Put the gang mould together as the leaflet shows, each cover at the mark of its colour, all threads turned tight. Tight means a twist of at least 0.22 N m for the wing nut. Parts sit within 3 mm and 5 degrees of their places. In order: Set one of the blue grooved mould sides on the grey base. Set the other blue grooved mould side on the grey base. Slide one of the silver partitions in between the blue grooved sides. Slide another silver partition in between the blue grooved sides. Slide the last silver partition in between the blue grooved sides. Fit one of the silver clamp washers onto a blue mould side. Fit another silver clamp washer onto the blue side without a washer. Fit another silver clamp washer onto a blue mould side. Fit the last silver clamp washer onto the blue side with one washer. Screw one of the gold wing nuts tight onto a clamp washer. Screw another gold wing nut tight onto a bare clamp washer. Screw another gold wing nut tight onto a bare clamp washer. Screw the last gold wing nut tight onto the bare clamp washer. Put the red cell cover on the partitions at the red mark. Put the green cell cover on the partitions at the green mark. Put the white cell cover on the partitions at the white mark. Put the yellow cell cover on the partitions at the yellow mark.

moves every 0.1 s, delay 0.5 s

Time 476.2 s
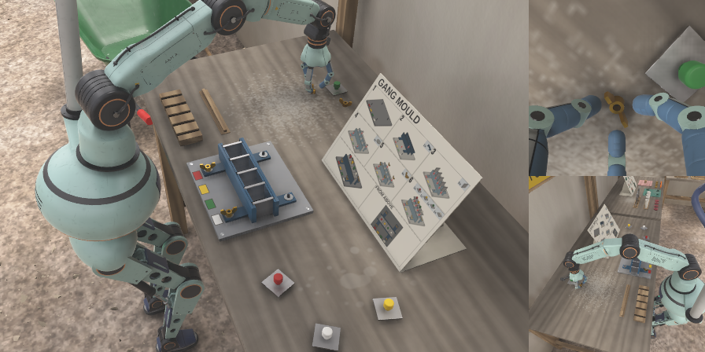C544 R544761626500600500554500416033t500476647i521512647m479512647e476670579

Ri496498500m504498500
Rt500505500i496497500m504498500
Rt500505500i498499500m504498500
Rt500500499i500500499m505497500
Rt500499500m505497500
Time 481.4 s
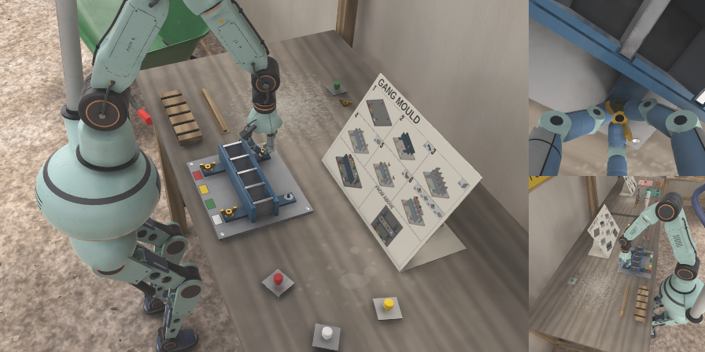C544 R504757543499600500468500595011t500489646i513508646m489507646e451625541

R500501500500511500500
hold
hold
R500498502t499509495i485492492m511495494
R500496503t500503499i495497498m504498499
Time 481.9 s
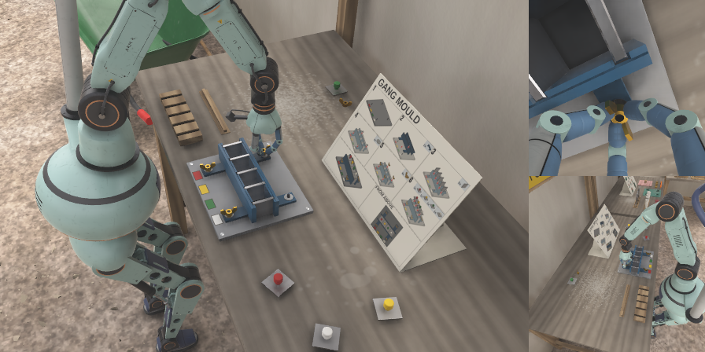C544 R503757543500600501563499577010t500489646i513508646m489507646e451625540

R501495503t500499500i501501500m499501500
R501494503t500498500i503502500m498502500
R500495503t500497499i505503500m497504499
R501497503499499500500t500484498i514508500m486510499
R501498503t500481498i511506500m484511499
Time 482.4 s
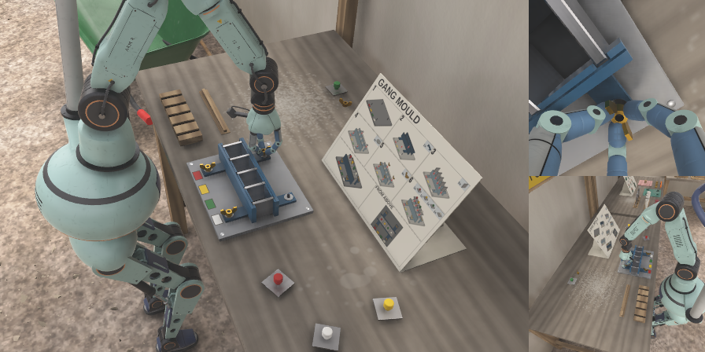C544 R503757543500600501571500571011t500488646i513508646m489507646e450625540

R501499503t500483498m485510499
R502499502t500496500m495503500
R502500502t500502501m501499501
R499500505
R497500510500499500500
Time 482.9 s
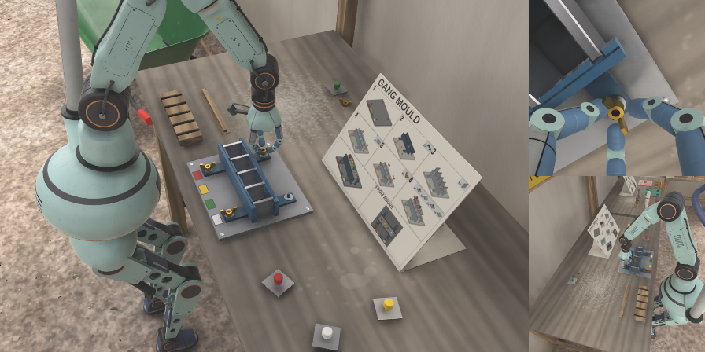C544 R504755544500600500571500571026t500480647i519512647m482509646e449624541

R500500517500497500500
R505500522500496500500t500502500
R514501518500497500500
R521501511500497500500
R521501500500497500500t500505499
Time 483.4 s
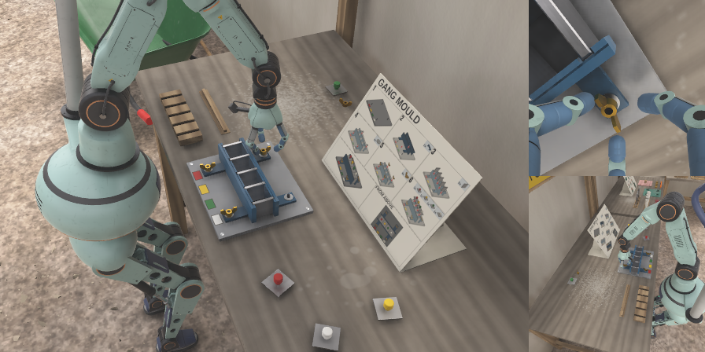C544 R504755546500600500570500571048t500468646i526516647m472516647e449625541

R516500489501496499500t500505499
R505500480501496499500t500504499
R495500477500497500500t500501500
R484500482500497500500
R478501490500496500500t500496501
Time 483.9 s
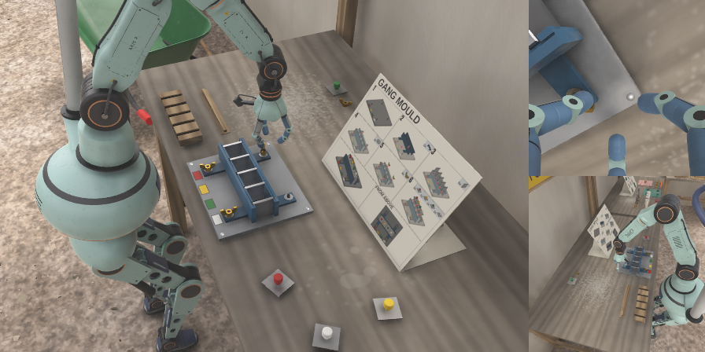C544 R509755554499600500566501575048t500466647i526516647m473516647e452627545

R478501502500496500500t500494502
R481501513500497500500t500493502
R492500521499497500500t500494501
R504500524499496500500
R514501520500497501500
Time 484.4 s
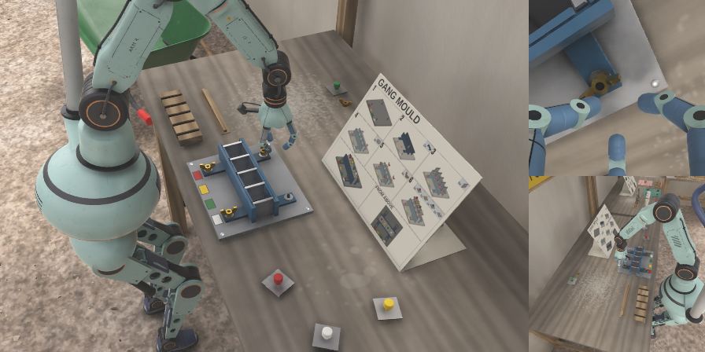C544 R510755546500600500561500579042t500475645i526516647m473516647e452626541

R521500511501497501500t500503500
R521500498501497500500t500506499
R516500487500497499500t500507499
R506500479500496499500t500505499
R494500476500496500500
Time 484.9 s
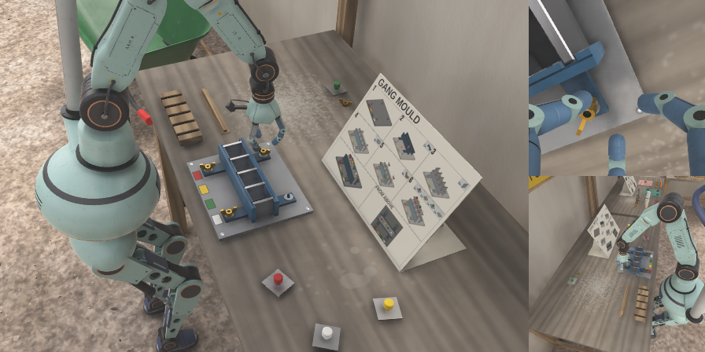C544 R504755552500600499555500583049t500464647i526516647m473516647e449625544

R484501482500496500500
R478501491500496500500t500496501
R479500503500497500500t500495501
R483500514500497500500t500495501
R493500522500496500500t500497501
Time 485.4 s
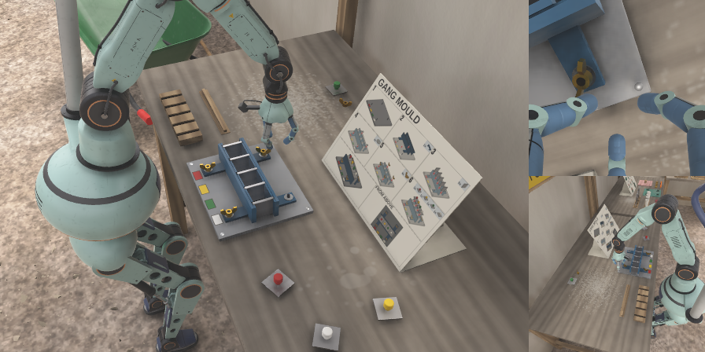C544 R511755550500600500550500586044t500472646i526516647m473516647e454628543

R504501524500497500500
R514501519500497501500
R520500510500497500500t500503499
R520500497501497500500t500505499
R516500486501496500500t500505499
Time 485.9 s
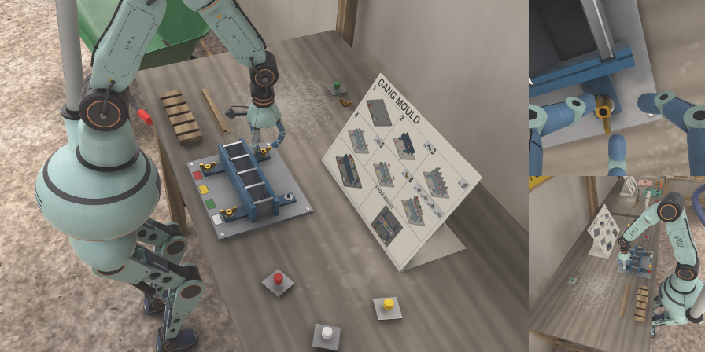C544 R502755548500600500544500590047t500468647i526516647m473516647e448624542

R506500478500496499500t500503499
R494501476500496499500
R484501482500496500500t500497500
R479500491500497501500t500495501
R479500504500497500500t500494502
